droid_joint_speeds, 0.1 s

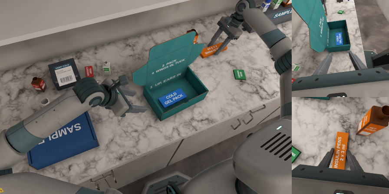R joints 81 46 -70 57 97 -96 -84, 720 -413 17, -3 34 -94, 100 10 0, 54. L joints 95 61 -77 134 107 -61 -5, 461 128 159, 13 -63 -76, -98 -20 0, 72. Torso joints 645. Base. Camera 86 277 872, 46 -22 -86, -35 -94 5

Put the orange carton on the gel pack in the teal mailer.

[0.00, -0.01, 0.00, 0.00, 0.00, 0.00, 0.01, 0.65, 0.00, 0.00, 0.00, 0.00, 0.00, 0.00, 0.00, 0.44, 0.000, 0.000, 0.000, 0.00]
